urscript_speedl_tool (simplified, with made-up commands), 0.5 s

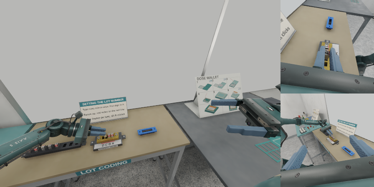R 262 214 246, -96 15 22, 22 -3 97, 110. L -198 442 365, 86 44 25, 23 10 -97, 13. Base. Camera 521, 0 49 87, 100 0 0

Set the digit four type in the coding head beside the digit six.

right: speedl(in_tool([0.000, 0.000, 0.000, 0.00, 0.00, 0.00]), a=5)
right: rq_move(0)
left: speedl(in_tool([-0.017, 0.003, 0.013, 0.00, -0.03, -0.02]), a=5)
left: rq_move(255)
set_base([0.000, 0.000, 0.000])
